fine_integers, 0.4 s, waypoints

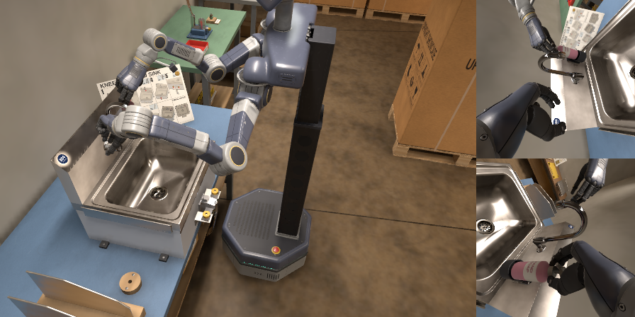R 545 279 1180, 51 2 -86, -1 100 2, 16, tips 15 31 124, 24 63 125, 6 61 125, -10 42 56, -22 42 51. L 459 561 1214, 54 20 -82, -47 88 -10, 37, tips 15 -21 124, 24 -73 125, 6 -73 125, -10 -41 66, -22 -39 60. Base. Camera -91 1251 1927, 16 -71 -69, -97 -23 2
54508,27944,117968,-84,26108,251,1644,1486,3081,12399,2383,6305,12532,604,6146,12530,-1035,4206,5611,-2209,4208,5090,45881,56077,121407,-6553,24442,705,3729,1529,-2059,12399,2393,-7293,12517,634,-7282,12497,-1011,-4056,6628,-2161,-3877,5975,0,0,0

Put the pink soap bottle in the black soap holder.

54884,27974,116456,50,26318,395,156,1614,5066,11709,2185,5216,12157,525,5241,12150,-1056,4226,5603,-2170,4208,5074,45877,56060,121417,-6552,24441,707,3722,1548,-2006,12411,2454,-7321,12512,631,-7287,12493,-1016,-4073,6605,-2135,-3873,5979,-3,1,-2
